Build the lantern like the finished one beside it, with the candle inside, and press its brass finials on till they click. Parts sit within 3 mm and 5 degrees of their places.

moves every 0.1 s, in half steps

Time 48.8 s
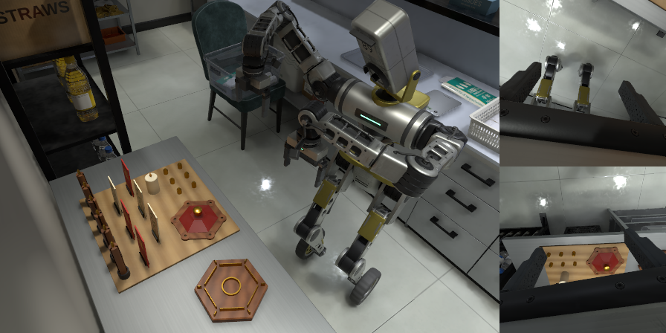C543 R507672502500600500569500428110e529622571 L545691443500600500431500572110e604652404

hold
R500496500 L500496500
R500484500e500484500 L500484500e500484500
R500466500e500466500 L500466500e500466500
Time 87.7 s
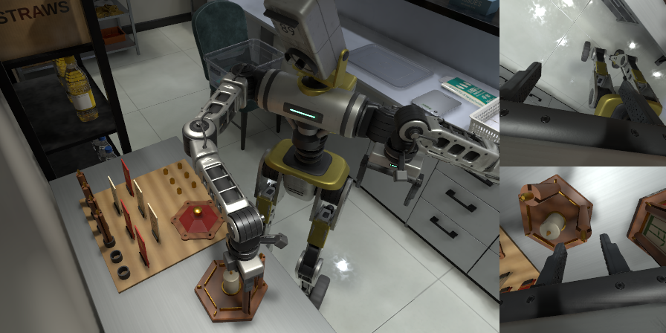C543 R500702363500600500540500408048e472646430 L588666402500600500412500548110e654638397

R403466503500514500500
R393474510500516500500
R391480516500514500500
R390484520500514500500
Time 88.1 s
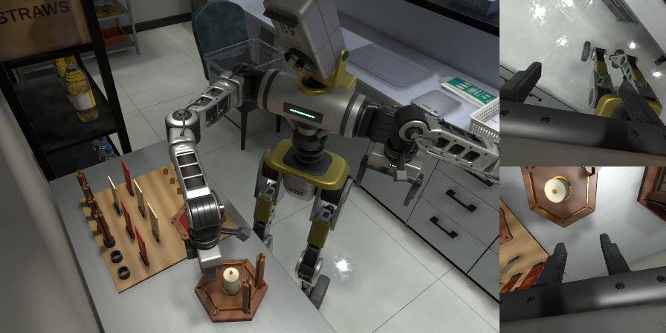C543 R478696365500600500530500405048e460643436 L588666402500600500412500548110e654638397

R392488524500516500500
R393490530500516500500
R394492536500516500500
R396494540502516501500
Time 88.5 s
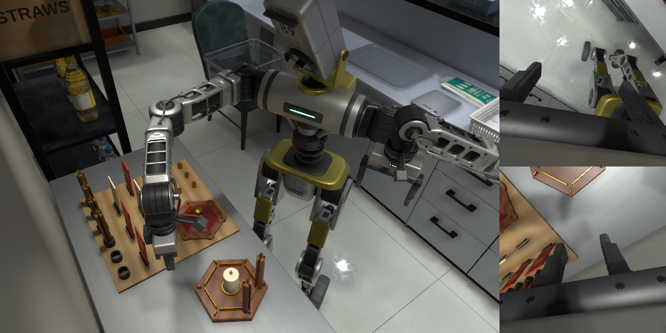C543 R455694372500600500518500402048e449642445 L588666402500600500412500548110e654638397

R398496544502516501500
R400500548500516500500
R402502552500516500500
R404504556500518500500
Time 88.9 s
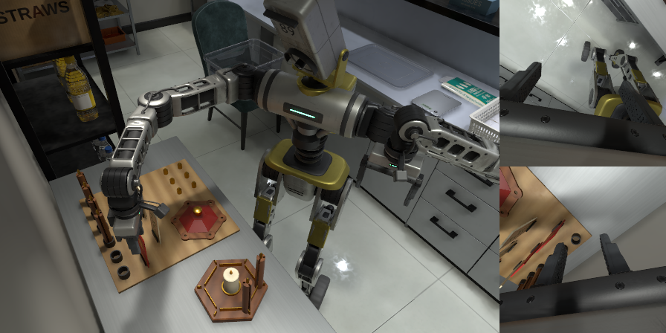C543 R433693383500600500506500400048e440642455 L588666402500600500412500548110e654638397

R406504560500516500500e465496554
R409506565500516500500
R411508569502516501500
R415514574502516501500
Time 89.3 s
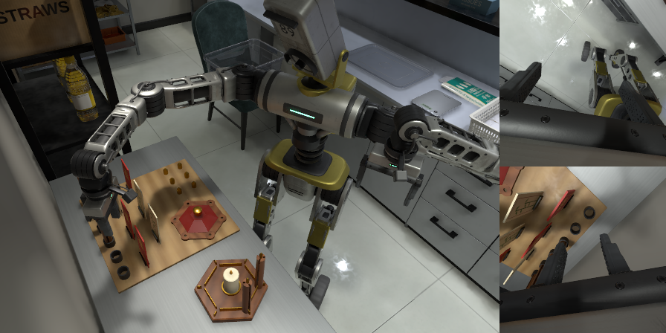C543 R413695397500600500494500400048e433642467 L588666402500600500412500548110e654639397

R420520578500516500500
R428524576500514500500
R439530569500512500500
R455532554500508500500
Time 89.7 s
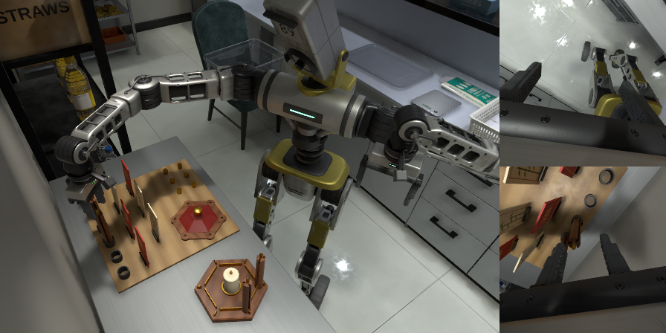C543 R398700414501600500483500401048e428645480 L587666402500600500412500548110e654639397

R475530534502506501500
R490520513
R498510503
hold
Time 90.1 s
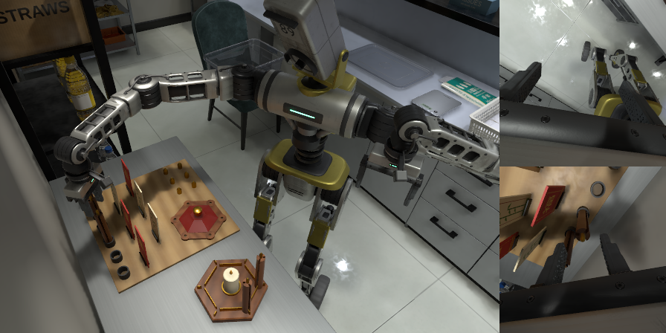C543 R394704419500600500480500402048e427646483 L588666402500600500412500548110e654639397

R500500500
hold
R501508498
R503520500
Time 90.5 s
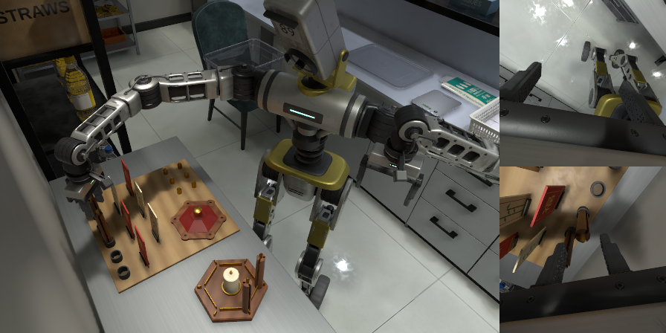C543 R394706419500600500480500402048e427647483 L588666402500600500412500548110e654639397

R503538500
R500556500
R500558500
R500546500
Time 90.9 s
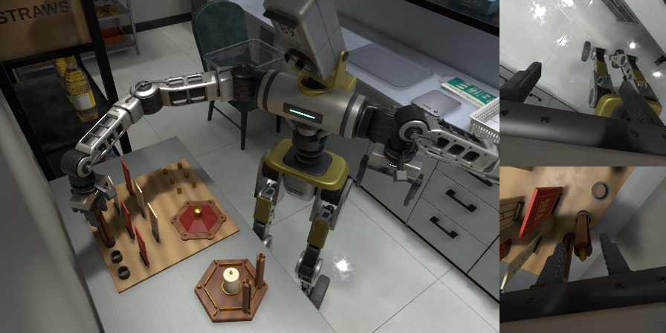C543 R395717419500600501480501402048e427651482 L587666402500600500412500548110e654639397

R500528500
hold
hold
R500500500500500500460
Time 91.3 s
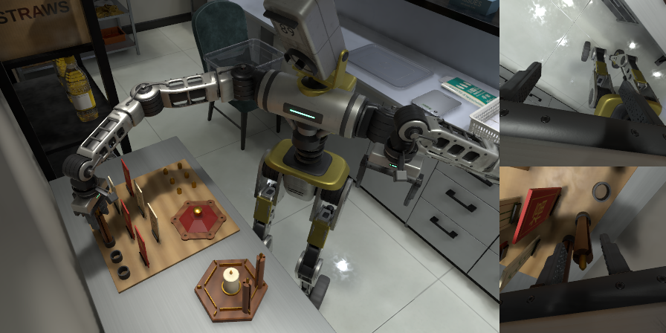C543 R395719419500600500480500402048e428652481 L588666402500600500412500548110e654639397

R500500500500500500460
R500500500500500500464
hold
R500498500
R500486500
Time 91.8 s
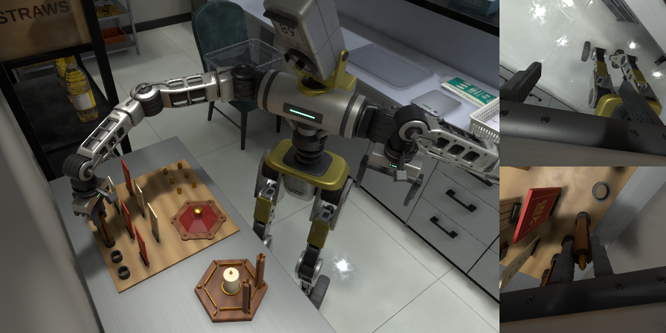C543 R395719419500600501480501402023e428652481 L588666402500600500412500548110e654639397

R500470500
R500448500
R503428500
R511410496
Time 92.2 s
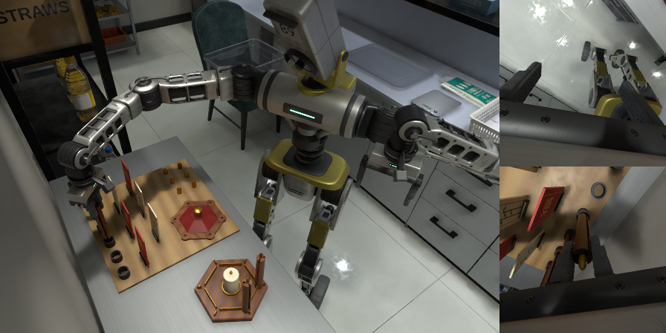C543 R395706418500600500480500402023e427648483 L587666402500600500412500548110e654639397

R521402488500498500500
R543404479e502458494
R563414472500496500500e504460491
R579432467500496500500
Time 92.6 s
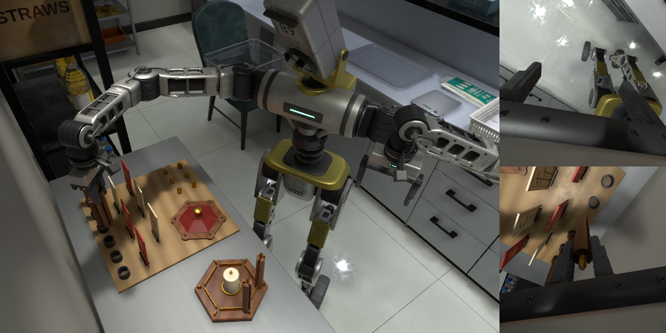C543 R406686413499600500483500402023e427640482 L588666402500600500412500548110e654638397

R591448465501496498500
R599462467501494498500
R605476469498494499500
R607486470498494499500
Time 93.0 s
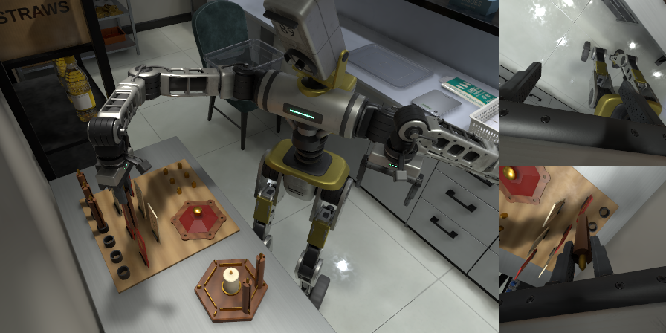C543 R424679407500600500486500401023e429636478 L588666402500600500412500548110e654639397

R610494472500494500500
R611502475501494498500
R611510478e515494466
R610516482500496500500
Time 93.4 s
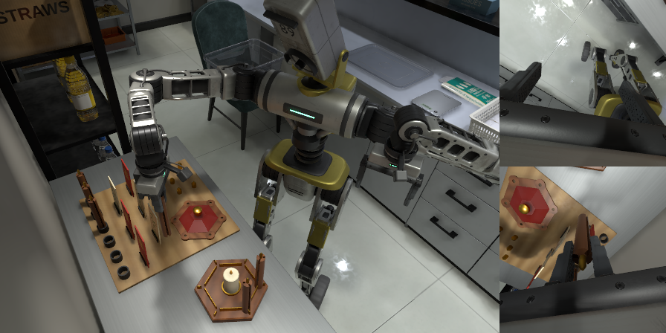C543 R451680400500600500490500401023e432635470 L587666402500600500412500548110e654639397

R610522487500494500500
R608528488498494499500
R607532490498494499500
R606538494501494498500
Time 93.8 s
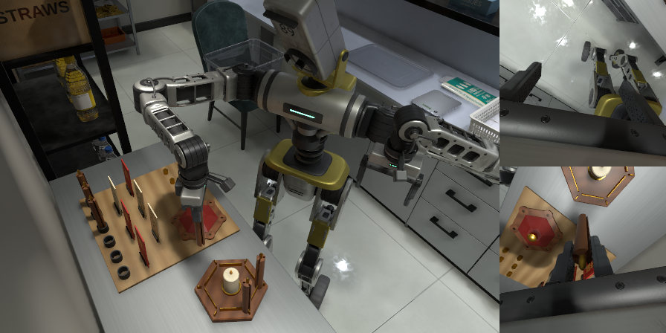C543 R472685398500600500494500400023e437636460 L588666402500600500412500548110e654639397

R604544498501494498500
R599552501500496500500
R592558504500496500500
R578566506500496500500e534522461
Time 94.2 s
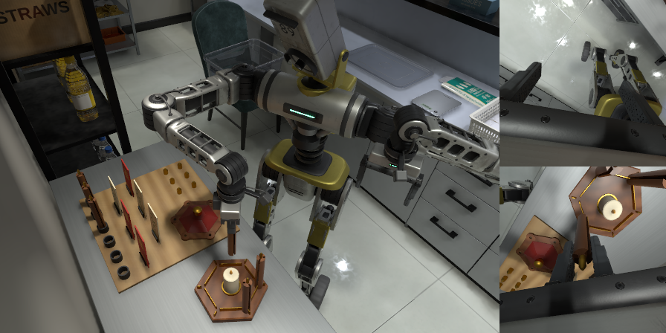C543 R496698397500600501498501400023e444641449 L588666402500600500412500548110e654639397

R561568505498496499500
R536556505
R515538504
R503518502
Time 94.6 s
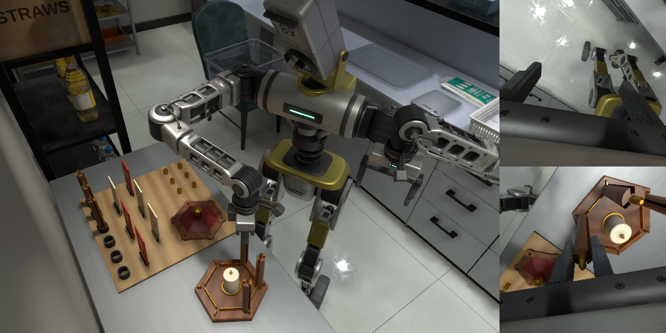C543 R503709398500600500499500400023e448646445 L587666402500600500412500548110e654639397

hold
hold
R498504499
R498512499
R500520500
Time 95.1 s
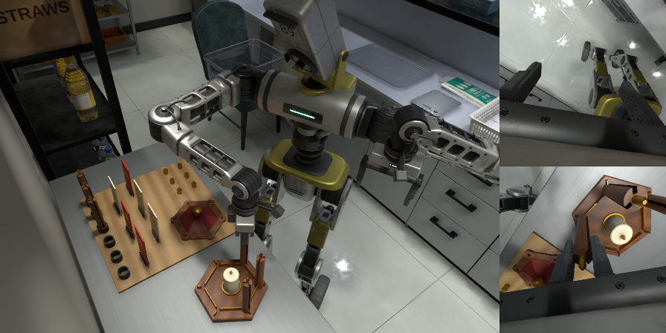C543 R502710398500600500499500400023e448647445 L588666402500600500412500548110e654639397

R500522500
R500524500
R500522500
R500514500
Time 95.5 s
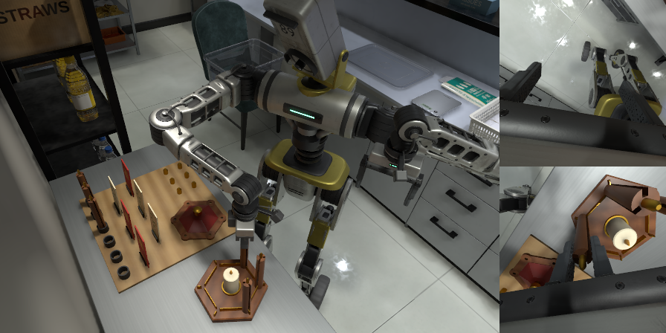C543 R503715398500600500499500400023e448649445 L588666402500600500412500548110e654639397

hold
hold
hold
R500506500500500500525
hold
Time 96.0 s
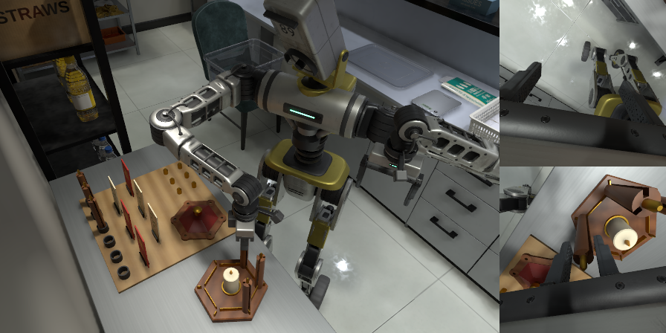C543 R503716398500600500500500400046e449650445 L588666402500600500412500548110e654639397

hold
R498500499
R498492499
R500480500
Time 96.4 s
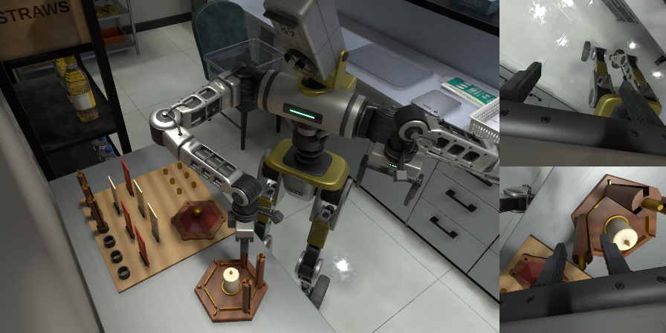C543 R502715398500600500499500400048e449650445 L588666402500600500412500548110e654639397

R500462500
R499446502
R484440501
R458444499500502500500
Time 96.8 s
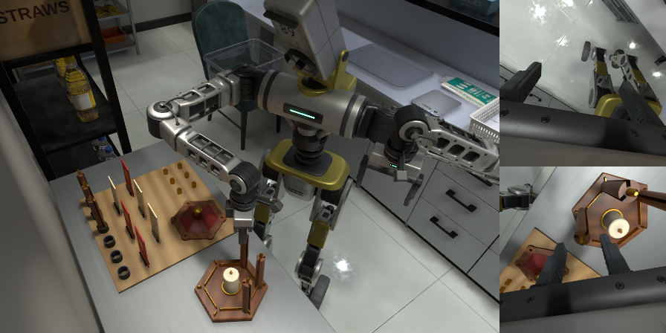C543 R500704398500600500499500400048e447644446 L588666402500600500412500548110e654639397

R430454500
R408464506500504500500
R397474508500506500500
R394480511
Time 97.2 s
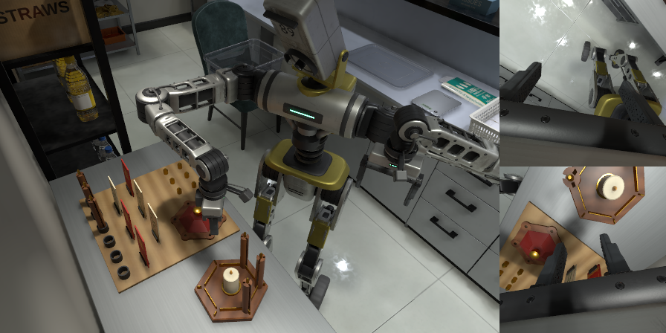C543 R480696400500600500496500400048e438641457 L588666402500600500412500548110e654639397

R393484513502504501500
R392488517502506501500
R393492520500506500500
R394494521500504500500
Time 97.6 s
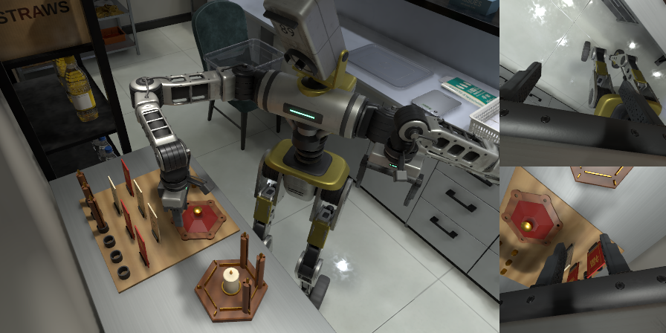C543 R457694404500600500492500400048e431641470 L588666402500600500412500548110e654639397

R393496523500504500500e479496554
R394496526500506500500
R394498528502506501500
R396502530500504503500
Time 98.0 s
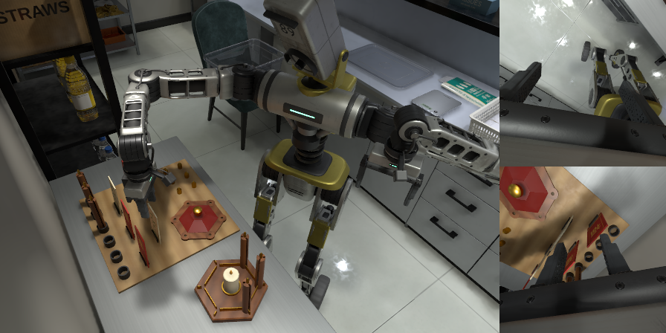C543 R434693410500600500489500401048e428641481 L588666402500600500412500548110e654639397

R397504531499504502500
R399504535500506500500
R399506539500506500500
R399510539500504500500
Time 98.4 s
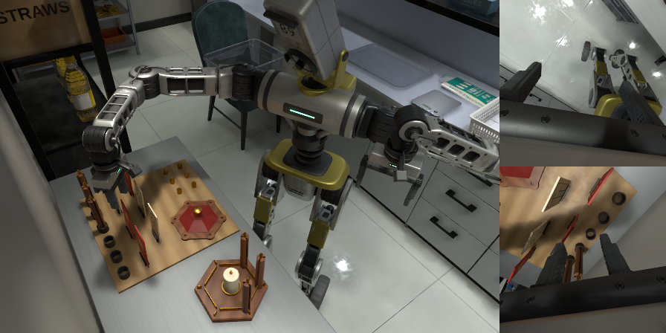C543 R412694419501600500485500401048e426642489 L588666402500600500412500548110e654639397

R400514540500504503500
R403518543500506503500
R411524543500506500500
R420530540500504500500
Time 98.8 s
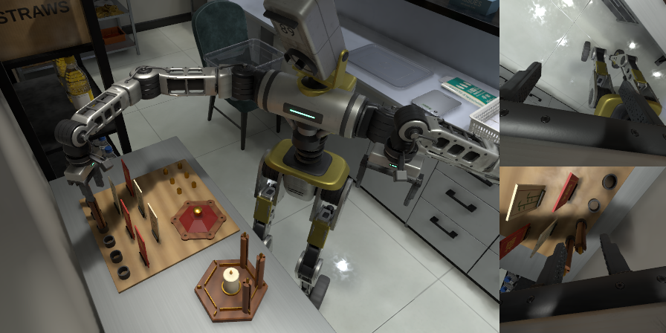C543 R392699428501600500481500402048e426644492 L588666402500600500412500548110e654639397

R442532531e501506498
R467530518e502504501
R487520508e500502500
R496510502
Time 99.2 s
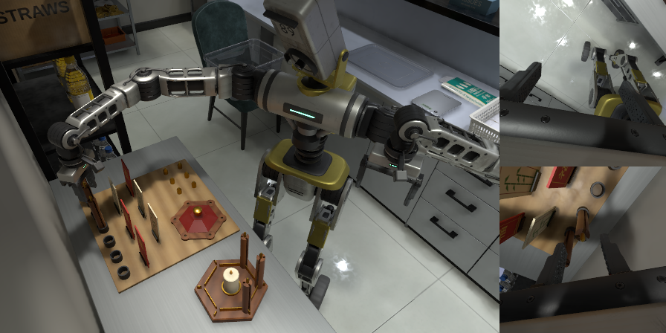C543 R385704432500600500481500402048e426645492 L588666402500600500412500548110e654639397

hold
hold
hold
R503512500
R506528499500502500500
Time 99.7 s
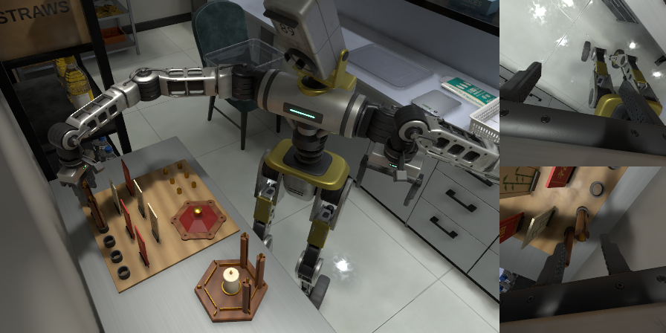C543 R385705432500600500481500402048e426646492 L588666402500600500412500548110e654639397

R504548501
R500558500
R500552500
R500538500
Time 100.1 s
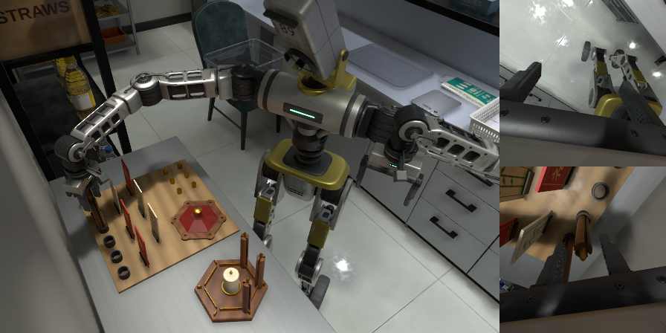C543 R386716432500600500480500402048e426650491 L587666402500600500412500548110e654639397

R500520500
hold
hold
R500498500500500500460
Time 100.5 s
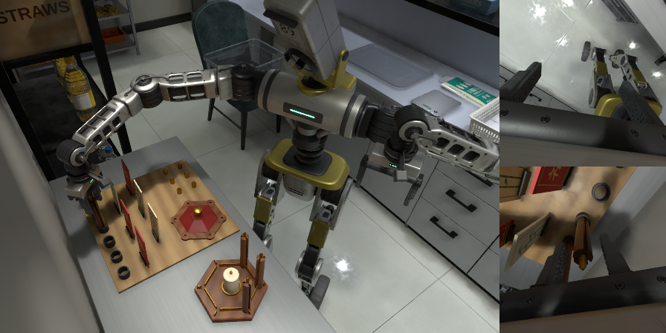C543 R386719432500600500480500402048e426651490 L588666402500600500412500548110e654639397

R500498500500500500460
R500500500500500500464
hold
R500498500
R500486500
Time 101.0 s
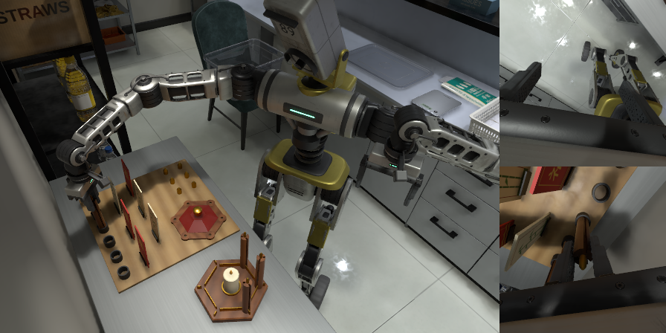C543 R386719432500600500480500402023e426651490 L588666402500600500412500548110e654639397

R500472500
R500452500
R504438495
R513440475500506500500
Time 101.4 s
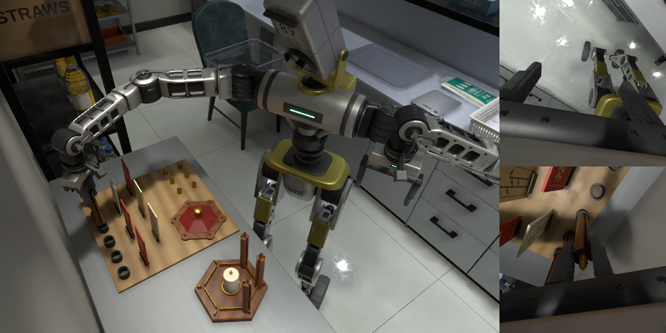C543 R386707431500600500479500402023e426647492 L588666402500600500412500548110e654639397

R527450453500514500500
R543462429500522500500
R555470416500528500500
R566478412500532500500
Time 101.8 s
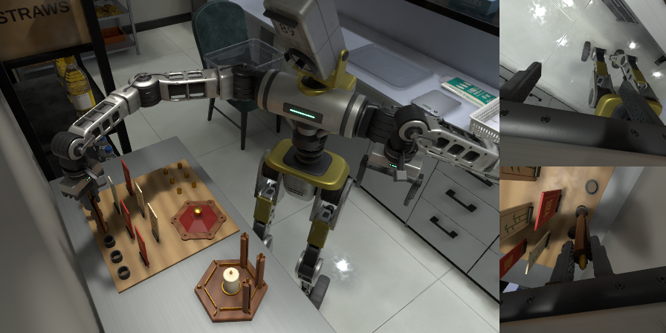C543 R396700415500600500463500407023e427644482 L588666402500600500412500548110e654639397

R570484413500532500500
R574488418500532500500
R577490420500534500500
R582494424498534499500
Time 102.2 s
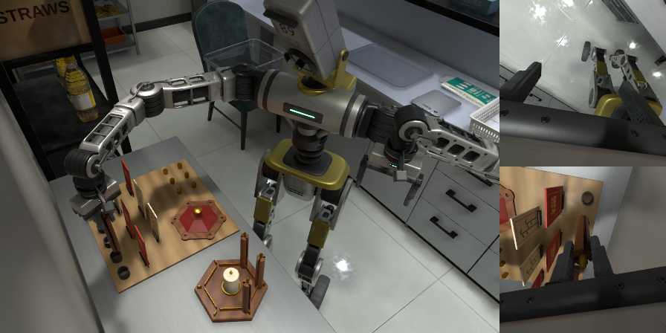C543 R410697399500600500443500418023e432643468 L587666402500600500412500548110e654639397

R585496429498534499500e530490443
R587498433500534500500
R591498435500534500500
R594502440500534500500
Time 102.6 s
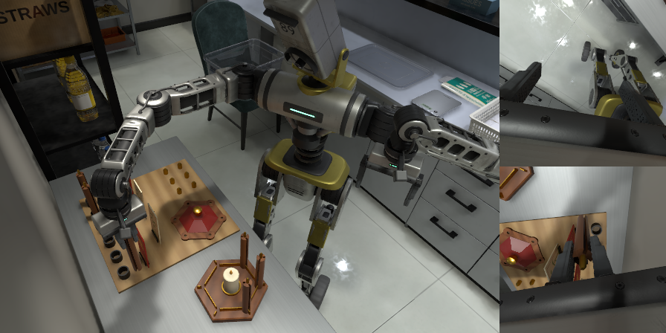C543 R431697382500600500422500437023e439642455 L588666402500600500412500548110e654638397

R596504444500534500500
R598506448500534500500
R600508452498534499500
R601510458498534499500
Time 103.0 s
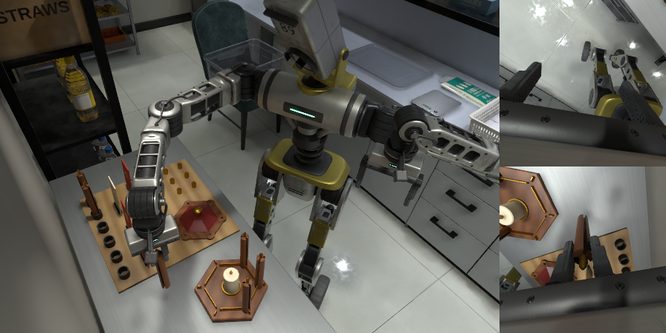C543 R452698371500600500409500459023e449643444 L588666402500600500412500548110e654638397

R603514462500534500500
R605518469500532500500
R605522473500530500500
R594528480500528500500
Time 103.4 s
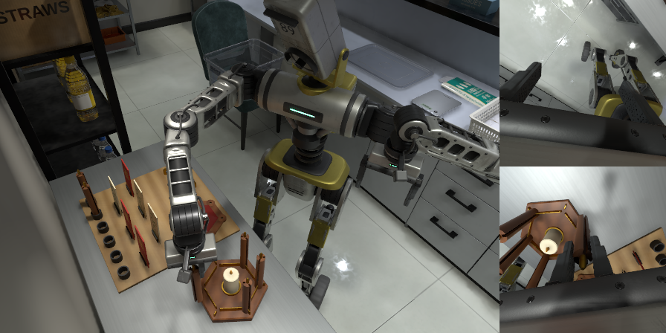C543 R475703364500600500402500481023e460645435 L588666402500600500412500548110e654638397

R582532486500524500500
R555532493500516500500
R527526497500508500500
R509516502
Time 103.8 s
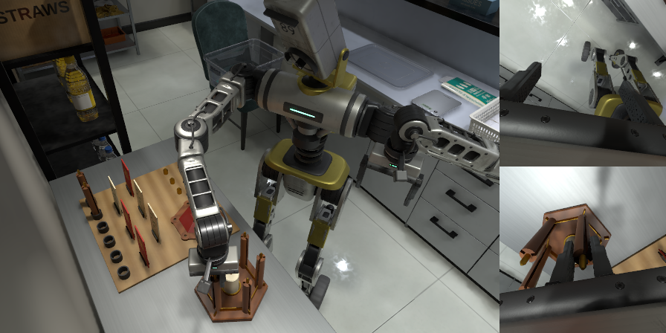C543 R485709362500600500400500491023e467648432 L588666402500600500412500548110e654638397

hold
hold
hold
R498504499
R497510498
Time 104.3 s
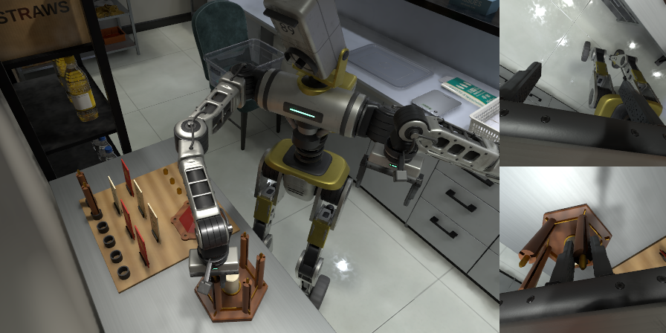C543 R485710362500600500400500491023e467648432 L588666402500600500412500548110e654638397

R497518498
R498522499
R500524500
R500524500
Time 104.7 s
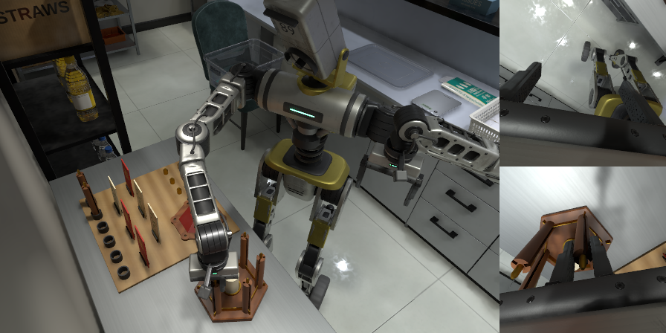C543 R485715362500600500400500491023e468651432 L588666402500600500412500548110e654638397

R500514500
hold
hold
R500508500500500500525
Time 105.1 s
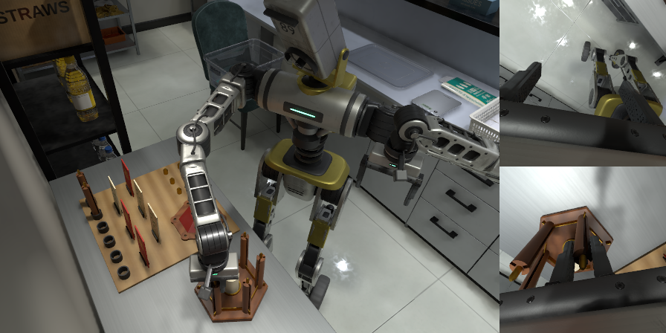C543 R485715362500600500400500491023e468651431 L588666402500600500412500548110e654638397

hold
hold
hold
R499496502
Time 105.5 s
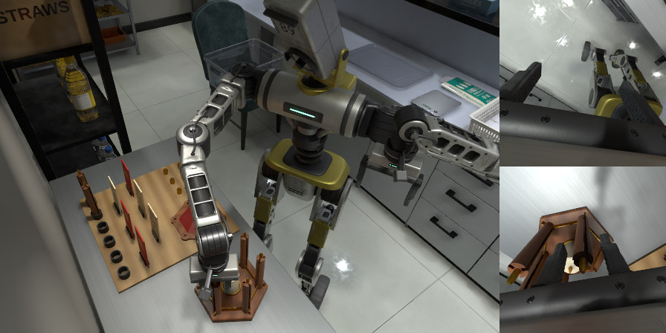C543 R485716362500600500400500491048e468652431 L588666402500600500412500548110e654638397

R499486502
R500470500
R500440500
R495414504
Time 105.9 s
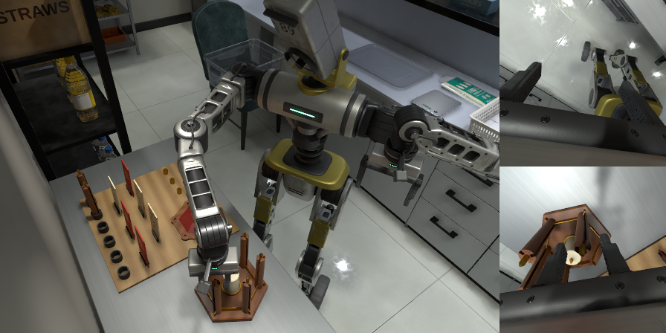C543 R485709362500600500400500491048e467648432 L588666402500600500412500548110e654638397

R478404516500494500500
R460408530500486500500
R438422543500480500500
R425440554501474498500
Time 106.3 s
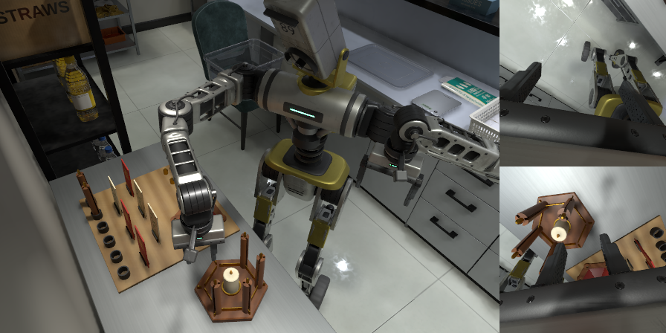C543 R474688370500600500402500480048e457638438 L588666402500600500412500548110e654638397

R416456562501472498500
R411470566500470500500
R411480566500470500500
R410486568503470500500
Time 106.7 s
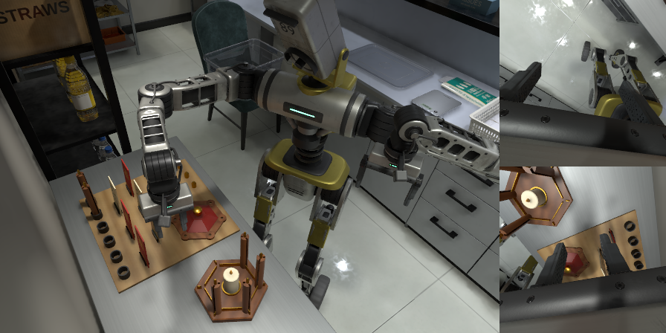C543 R456682385500600499409500458048e442635453 L588666402500600500412500548110e654638397

R408492566502470501500
R408498566500470500500
R409502569500470500500
R409506569502468501500e468502573
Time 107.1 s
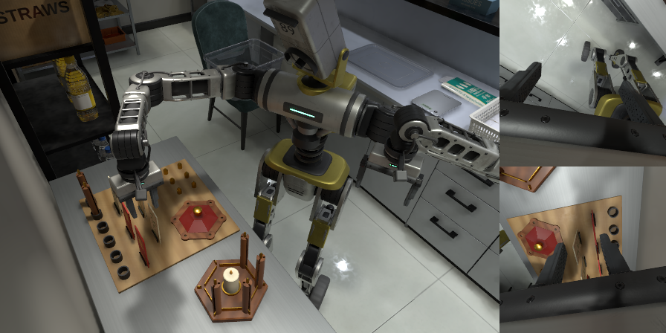C543 R438681398500600499419500441048e432637469 L588666402500600500412500548110e654638397

R408510566502468501500
R409510565500470500500
R408514566500470500500
R410518568502470501500
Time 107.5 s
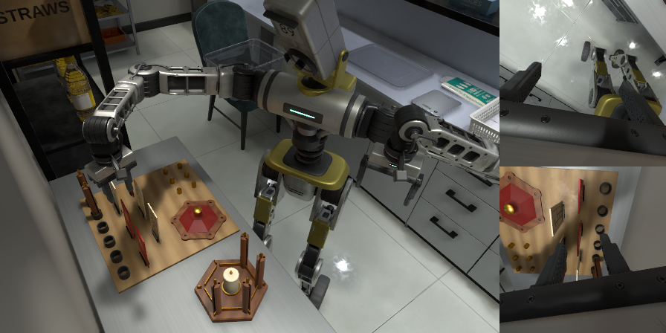C543 R416684415500600499437500422048e427638484 L587666402500600500412500548110e654639397

R410522568502470501500
R409524565500470500500
R409526565500468500500
R412530564500468500500
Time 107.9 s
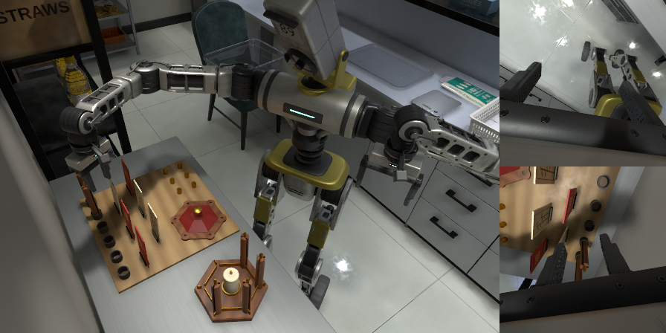C543 R397689430500600500457500410048e426641495 L588666402500600500412500548110e654639397

R413534563502470501500
R416540562502472501500
R423546557500474500500
R437550548500478500500
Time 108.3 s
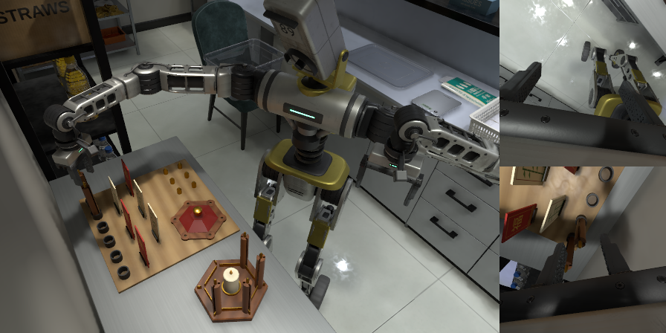C543 R380699443501600500475500403048e425644499 L588666402500600500412500548110e654639397

R459542529499486502500
R480532513500492503500
R494516505
hold
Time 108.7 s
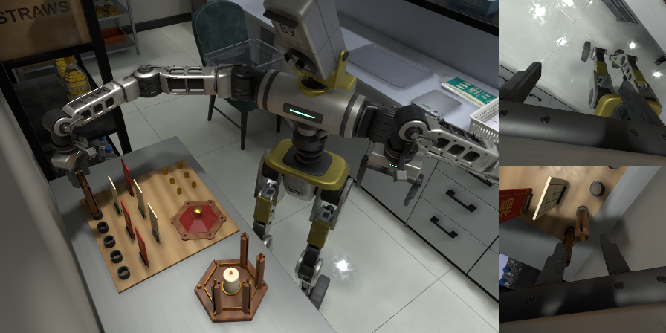C543 R376704446500600500480500402048e425647498 L588666402500600500412500548110e654639397

R500500500
hold
R501502498
R503514500
R504528498
R503546500e500510497
